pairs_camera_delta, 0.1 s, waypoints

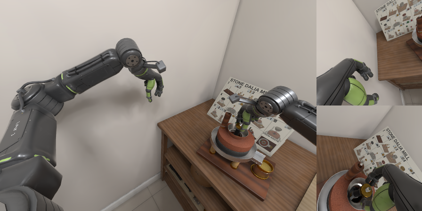R 363 85 566, 1 82 57, 36 -54 76, 39, tips 14 20 124, 24 74 125, 6 74 125, -10 41 61, -22 40 55. L -18 -40 559, -1 81 58, -55 48 -68, 40, tips 15 -19 125, 24 -74 125, 6 -74 125, -10 -40 66, -22 -39 59. Base. Head 28 36. Camera 621, 0 -81 -58

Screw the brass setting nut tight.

R: position x=+1 y=-1 z=+2 rotation rx=+0.3 ry=-23.9 rz=-16.4 thumb thumb_x=+1 thumb_y=+0 thumb_z=+1 index index_x=+0 index_y=-1 index_z=+0 middle middle_x=+0 middle_y=+0 middle_z=+0 ring ring_x=+0 ring_y=+0 ring_z=+2 little little_x=+1 little_y=-1 little_z=+4 | L: position x=-1 y=+0 z=+0 rotation rx=+0.2 ry=+0.1 rz=+0.0 grip=+1 thumb thumb_x=+0 thumb_y=+0 thumb_z=+0 index index_x=+0 index_y=-1 index_z=+0 middle middle_x=+0 middle_y=+0 middle_z=+0 ring ring_x=+0 ring_y=+0 ring_z=+0 little little_x=+0 little_y=+0 little_z=+0 | base forward=+0 left=+0 turn_left=+0.0
